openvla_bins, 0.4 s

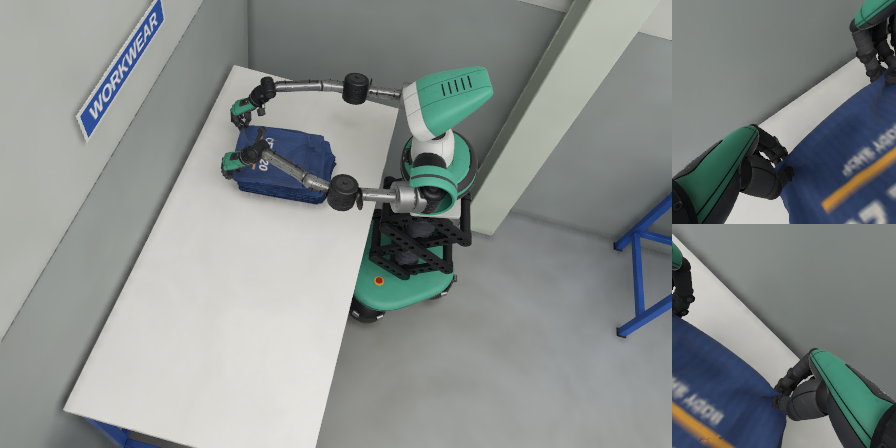R -368 -379 2193, -8 57 82, -100 -5 -7, 1, tips 16 35 126, 21 51 126, 5 52 126, -13 48 122, -27 49 110. L -374 -198 2092, -6 47 88, 97 23 -5, 3, tips 17 -43 122, 20 -62 126, 4 -60 125, -12 -56 122, -27 -57 109. Base. Camera 2623, 12 -52 -85

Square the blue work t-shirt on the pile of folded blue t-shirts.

128 128 128 128 128 128 0 128 128 128 128 128 128 128 128 128 128 128 128 128 128 128 123 128 130 128 128 128 64 126 154 135 128 114 131 128 117 130 128 119 128 128 120 128 128 128 128
